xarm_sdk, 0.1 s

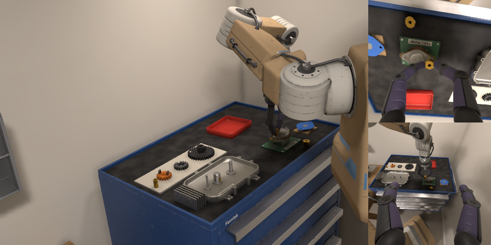R 314 57 324, 57 65 -50, 75 -66 0, 126, tips 0 -74 146, 0 74 147. L 458 269 66, 0 0 -100, -84 54 0, 15, tips 0 16 146, 0 -16 146. Base. Camera -777 462 634, 92 6 -39, 3 -99 -10
right.set_servo_cartesian([313.7, 56.8, 324.1, -179.8, -60.0, 48.9])
right.set_gripper_position(850)
right.move_thumb(0.0, -74.4, 146.1)
right.move_index(0.0, 73.6, 146.7)
left.set_servo_cartesian([458.2, 269.0, 65.9, 179.9, 0.1, -122.7])
left.set_gripper_position(100)
left.move_thumb(0.0, 15.6, 145.8)
left.move_index(0.0, -15.8, 145.8)
base.move(0.0, 0.0, 0.0)

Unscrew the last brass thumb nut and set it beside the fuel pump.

right.set_servo_cartesian([313.8, 56.8, 324.4, -179.8, -60.0, 48.9])
left.set_servo_cartesian([457.7, 268.5, 66.4, 179.9, 0.1, -95.2])
left.set_gripper_position(3)
left.move_thumb(0.0, 1.9, 139.8)
left.move_index(0.0, 1.4, 138.2)
base.move(0.0, 0.3, 0.0)
